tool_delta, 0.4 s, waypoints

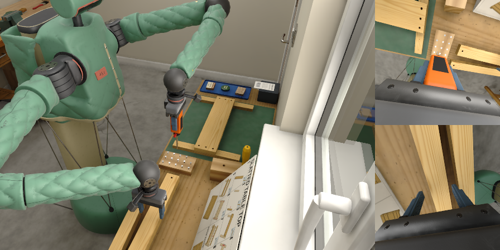R -130 929 626, 0 100 0, -95 0 32, 69. L -45 780 948, 0 100 0, -31 0 -95, 42. Base. Camera 1009, 0 64 77, 100 0 0

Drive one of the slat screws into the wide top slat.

R500500500500501501501 L452545513499500500491 B501501500
